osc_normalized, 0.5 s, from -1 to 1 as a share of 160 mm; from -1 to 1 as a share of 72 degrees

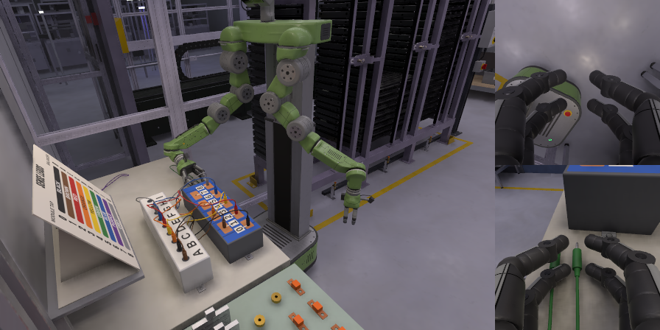R 473 -34 853, 1 91 -42, 100 -1 0, 16, tips 19 -16 147, 18 16 147, -18 16 146, -18 -16 147. L 4 490 669, 0 1 -100, 89 47 0, 24, tips 18 20 146, 18 -20 147, -18 -20 147, -18 20 147. Base. Camera 1034 1013 1586, -56 -67 -49, -75 66 -6

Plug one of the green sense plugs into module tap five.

[-0.001, 0.001, -0.032, 0.000, 0.000, 0.000, 0.77, 0.000, 0.010, 0.000, 0.000, -0.013, 0.000, 0.000, -0.012, -0.002, 0.000, 0.014, -0.003, 0.000, 0.000, 0.000, 0.000, 0.000, 0.000, 0.63, 0.000, 0.000, 0.000, 0.000, 0.000, 0.000, 0.000, 0.000, 0.000, 0.000, 0.000, 0.000, 0.000, 0.000, 0.000]
